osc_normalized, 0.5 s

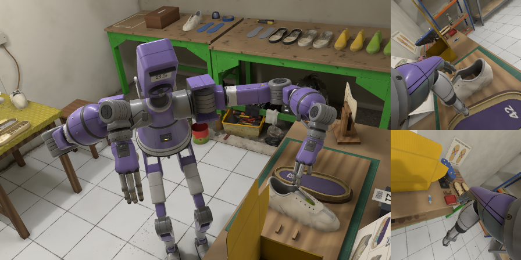R 568 -127 338, 0 0 -100, 100 0 0, 96, tips 15 -12 123, 21 106 124, 4 106 125, -13 107 122. L 496 439 149, -1 0 -100, -67 74 1, 96, tips 15 12 123, 24 -106 124, 6 -107 125, -10 -40 66. Base. Camera 1362 -45 1032, -82 11 -57, 21 97 -11

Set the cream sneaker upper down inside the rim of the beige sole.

[0.000, 0.000, 0.000, 0.000, 0.000, 0.000, -1.00, 0.000, 0.000, 0.000, 0.000, 0.000, 0.000, 0.000, 0.000, 0.000, 0.000, 0.000, 0.000, 0.220, -0.155, -0.068, -0.001, -0.005, -0.037, -1.00, 0.000, 0.000, 0.000, 0.000, 0.000, 0.000, 0.000, 0.000, 0.000, 0.000, 0.000, 0.000, 0.000, 0.000, 0.000]
